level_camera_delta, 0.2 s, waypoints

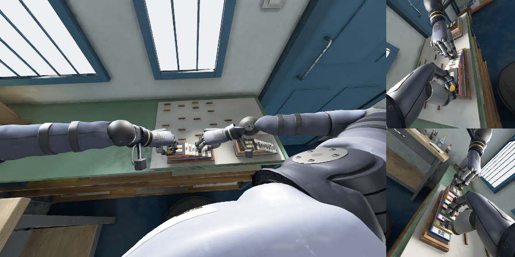R 47 535 259, -34 94 -1, -94 -34 -6, 15, tips 15 32 125, 24 62 125, 7 62 125, -10 40 66, -21 39 59. L -103 495 230, -1 100 0, -88 -1 -47, 9, tips 15 -34 124, 24 -59 125, 5 -57 125, -10 -40 59, -21 -39 54. Base. Head -23 55. Camera 598, 0 82 58, 100 0 0

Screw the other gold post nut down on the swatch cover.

R500505500500500499504t500499500i500500501m501507503r500500500l500500500 L499501501499531500491t501485495i498510496m501508497r500499499l500499498 B500500500
